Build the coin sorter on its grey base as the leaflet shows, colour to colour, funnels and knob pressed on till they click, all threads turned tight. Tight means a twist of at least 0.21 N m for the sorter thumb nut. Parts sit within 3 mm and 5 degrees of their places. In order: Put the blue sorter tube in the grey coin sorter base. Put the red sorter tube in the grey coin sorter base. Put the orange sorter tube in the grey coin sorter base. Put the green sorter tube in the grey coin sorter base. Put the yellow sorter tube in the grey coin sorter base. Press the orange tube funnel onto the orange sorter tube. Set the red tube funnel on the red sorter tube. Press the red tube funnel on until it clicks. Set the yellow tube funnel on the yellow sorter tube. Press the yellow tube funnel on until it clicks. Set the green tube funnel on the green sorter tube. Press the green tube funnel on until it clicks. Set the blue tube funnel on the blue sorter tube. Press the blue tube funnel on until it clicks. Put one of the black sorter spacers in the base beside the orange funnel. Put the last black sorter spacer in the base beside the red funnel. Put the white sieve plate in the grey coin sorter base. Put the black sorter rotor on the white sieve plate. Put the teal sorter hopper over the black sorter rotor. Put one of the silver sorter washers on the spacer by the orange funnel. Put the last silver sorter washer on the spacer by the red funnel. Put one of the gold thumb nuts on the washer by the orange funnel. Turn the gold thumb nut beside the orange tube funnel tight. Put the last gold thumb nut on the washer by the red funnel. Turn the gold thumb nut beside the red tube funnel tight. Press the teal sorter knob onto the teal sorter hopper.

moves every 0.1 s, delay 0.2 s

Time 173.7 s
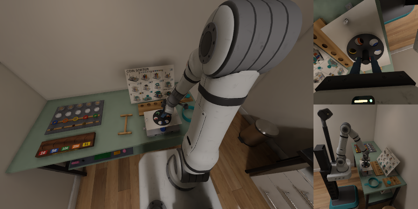C552 R507649345467594504487500401029e528519290

R528498520500496496500
R537510526499496494500
R542519529499495493500
R544523530500494492500
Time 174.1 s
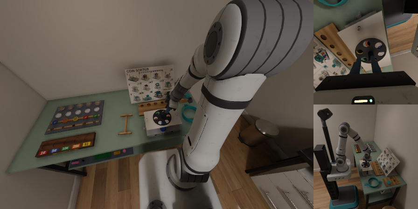C552 R518646353473596502493500400029e530519291

R544525530500494492500
R544525531500494492500
R544525531501494492500
R544525531501494492500
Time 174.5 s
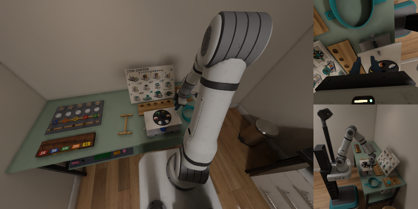C552 R534655364482598499500499400029e535524304

R544524530501494492500
R543524530501494492500
R539521527501495493500
R532518523501496494500
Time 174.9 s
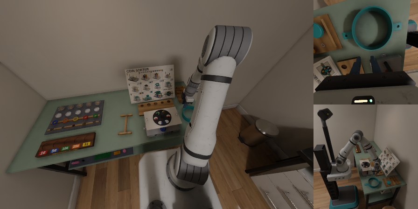C552 R553666377493600499509499400029e542533320

R523513517501497496500
R514508511501498497500
R508504506
hold
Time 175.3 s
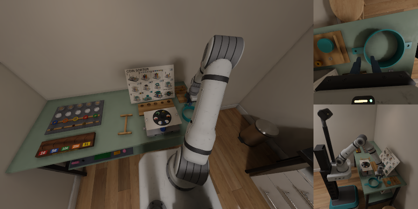C552 R566673386500600499515499401029e548542330

R501500501
hold
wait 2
R500503499
R500508499
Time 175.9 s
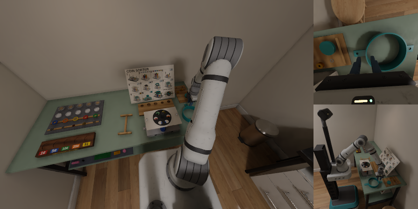C552 R567673387501600500515500401029e549542330

R500515500500499500500
R499519500
R499519500
R500516500
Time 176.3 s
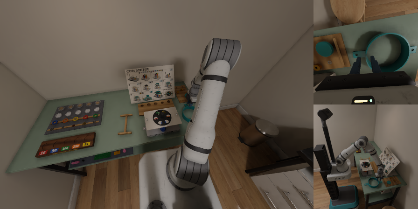C552 R567678386501600500516500401029e549544332

R500512499
R500507500
R500503500
hold
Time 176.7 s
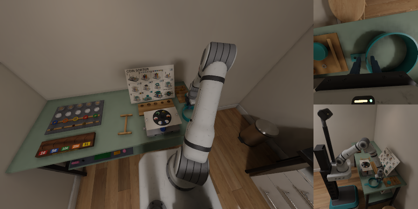C552 R567684386501600500516500401029e550549336

hold
hold
R500500499500500500471
hold
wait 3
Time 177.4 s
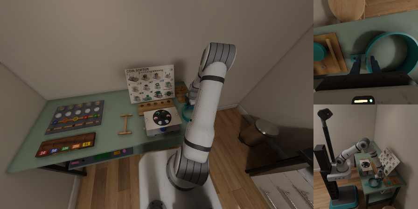C552 R567685386501600500516500401029e550549336

hold
hold
hold
hold
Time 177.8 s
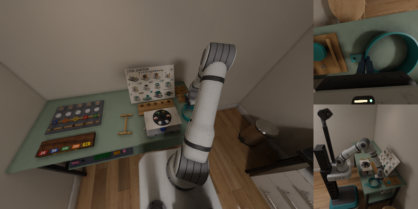C552 R567685386501600500516500401004e550549336

hold
R500494500500501500500
R500487500500503500500
R500477500500507500500
R500469500500511500500
R500463500500514500500
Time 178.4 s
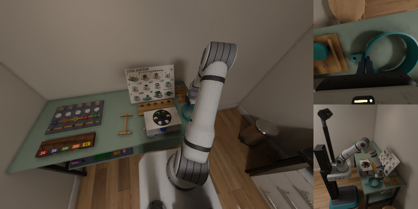C552 R567681386501600500513500401003e550546334

R500459499500517500500
R500458500500518500500
R500458500500518500500
R499459499499518501500
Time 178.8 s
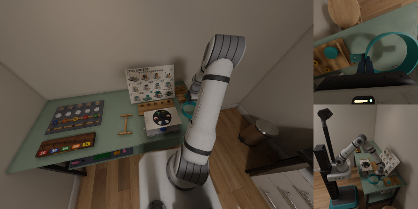C552 R567665386501600500490500400003e547537324

R498459497499518501500
R492463492500518500500
R483468485500518500500
R476477479500518500500
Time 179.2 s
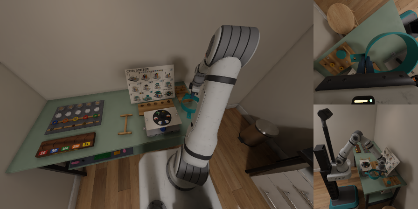C552 R566647385500600500464500407003e543530314

R472484475499518500500
R471491473499518500500
R470494473500518500500
R469496472500518501500
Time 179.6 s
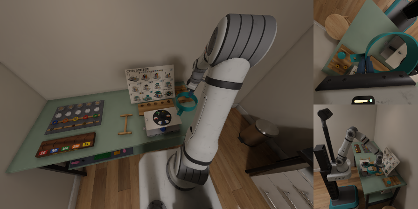C552 R557639378501600500443501418003e539525305

R469496472499518501500
R469496472499518500500
R469496472500518500500
R469498472500519501500
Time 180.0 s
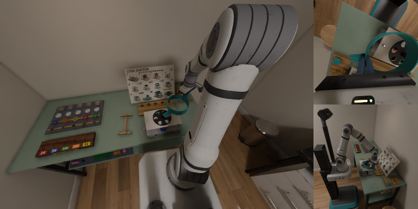C552 R544637366501600500423501436003e533520294

R470501473499518501500
R474508477499516501500
R479514481500514501500
R487521488500511501500
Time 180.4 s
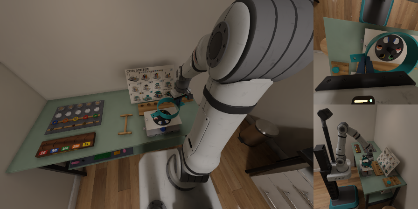C552 R531636354501600500408501460003e529517283

R495525496500508500500
R499521500499505500500
R500512500
R500505499
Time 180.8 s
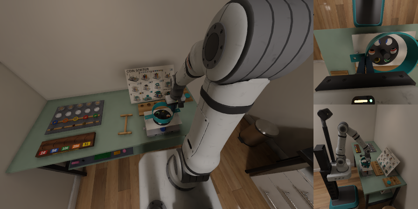C552 R525646349501600499403501477003e528518287

R500502499
hold
hold
R500500500
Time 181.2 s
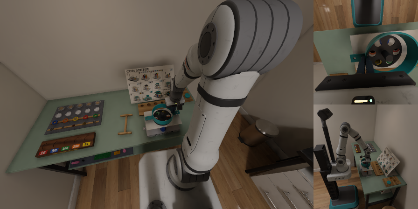C552 R525648349501600499403501478003e527519289

hold
hold
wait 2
R500501500500501501500
R499503500501502501500
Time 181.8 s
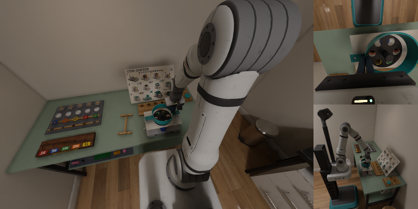C552 R524648349501600499403501477003e527519289

R499504500
R499504500
R500504500
R500504500
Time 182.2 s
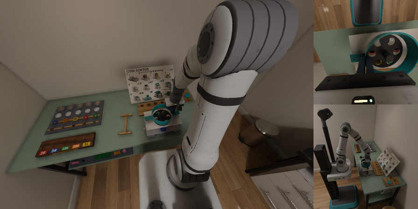C552 R524650349500600500402500479003e527519290

R500504500
R500504500
R500505500
R500505500
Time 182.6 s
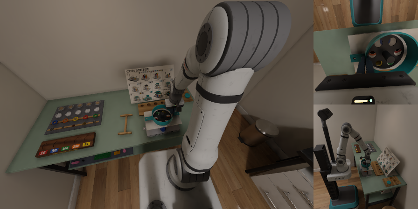C552 R524652349500600500402500479003e527520292

R500505500
R500504500
R500504500
R500504500
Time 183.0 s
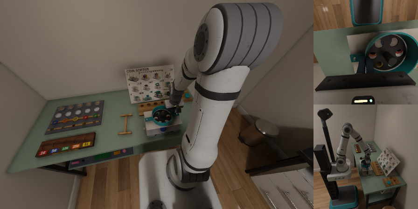C552 R524654349500600500402500479003e527520294

R500500500
hold
hold
hold
